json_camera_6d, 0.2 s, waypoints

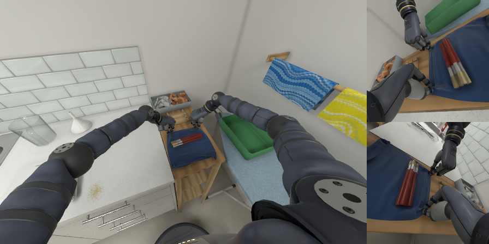R 79 29 792, 0 70 72, -100 3 -3, 0, tips 14 39 125, 17 52 126, 7 43 66, -10 40 59, -21 40 53. L -79 58 763, 0 70 72, -80 43 -42, 0, tips 15 -39 125, 16 -52 126, 6 -44 67, -10 -40 59, -21 -40 54. Base. Head -20 46. Camera 1511, 0 -70 -71
{"right": {"position": [0.079, 0.029, 0.792], "rotation": [0.043, 0.715, -0.698, -0.999, 0.031, -0.030], "gripper": 0.000, "thumb": [0.014, 0.039, 0.125], "index": [0.017, 0.052, 0.126], "middle": [0.007, 0.043, 0.066], "ring": [-0.010, 0.040, 0.059], "little": [-0.021, 0.040, 0.053]}, "left": {"position": [-0.079, 0.058, 0.763], "rotation": [0.601, 0.572, -0.558, -0.799, 0.431, -0.419], "gripper": 0.000, "thumb": [0.015, -0.039, 0.125], "index": [0.016, -0.052, 0.126], "middle": [0.006, -0.044, 0.067], "ring": [-0.010, -0.040, 0.059], "little": [-0.021, -0.040, 0.054]}, "base": [0.000, 0.000, 0.000], "head": [-0.350, 0.797]}

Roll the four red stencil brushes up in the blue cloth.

{"right": {"position": [0.079, 0.031, 0.794], "rotation": [0.044, 0.714, -0.699, -0.999, 0.031, -0.031], "gripper": 0.000, "thumb": [0.018, 0.066, 0.114], "index": [0.021, 0.027, 0.114], "middle": [0.007, 0.043, 0.064], "ring": [-0.010, 0.041, 0.058], "little": [-0.021, 0.041, 0.051]}, "left": {"position": [-0.079, 0.060, 0.765], "rotation": [0.597, 0.573, -0.561, -0.802, 0.428, -0.417], "gripper": 0.000, "thumb": [0.018, -0.066, 0.113], "index": [0.022, -0.026, 0.114], "middle": [0.006, -0.044, 0.064], "ring": [-0.010, -0.041, 0.058], "little": [-0.021, -0.041, 0.052]}, "base": [0.000, 0.000, 0.000], "head": [-0.350, 0.797]}
